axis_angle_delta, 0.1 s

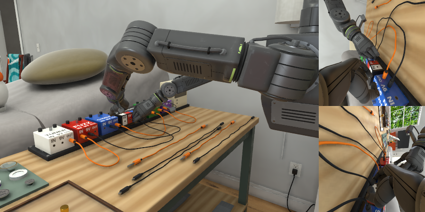R 681 -21 804, 64 0 -77, 0 100 0, 0, tips 15 30 91, 16 46 92, 5 37 57, -8 35 51, -18 34 46. L 702 87 860, 64 0 -77, 1 100 0, 7, tips 14 -25 90, 15 -54 91, 6 -36 63, -8 -34 55, -18 -33 50. Base. Camera -13 725 1135, 59 -77 -25, -80 -61 -1

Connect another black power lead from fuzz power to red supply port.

right position: 0.2 0.0 0.0; rotation: 0.06 0.92 -0.39 1.2; thumb: 0.0 0.3 -0.2; index: 0.1 -0.3 -0.2; middle: 0.0 0.0 -0.1; ring: 0.0 0.0 0.0; little: 0.0 0.0 0.0
left position: 0.0 0.0 0.0; rotation: -0.07 0.98 -0.17 0.1; gripper: 0.7; thumb: 0.0 0.0 0.0; index: 0.0 0.0 0.0; middle: 0.0 0.0 0.0; ring: 0.0 0.0 0.0; little: 0.0 0.0 0.0
base: 0.0 0.0 0.0
